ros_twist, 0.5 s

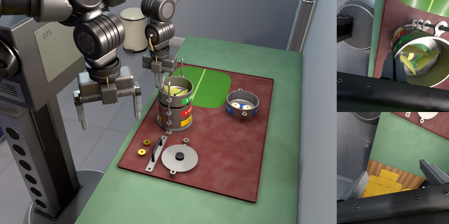R 441 -240 361, 0 0 -100, 76 65 0, 110. L 368 180 162, -1 0 -100, 99 11 -1, 3. Base. Camera 789 -718 867, -30 70 -64, 92 40 1

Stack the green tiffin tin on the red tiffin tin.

right_twist: {linear: {x: 0.000, y: 0.000, z: 0.000}, angular: {x: 0.00, y: 0.00, z: 0.00}}
right_gripper: {position: 0.110}
left_twist: {linear: {x: -0.001, y: 0.000, z: -0.018}, angular: {x: -0.02, y: 0.01, z: 0.00}}
left_gripper: {position: 0.019}
cmd_vel: {linear: {x: 0.000, y: 0.000}, angular: {z: 0.000}}
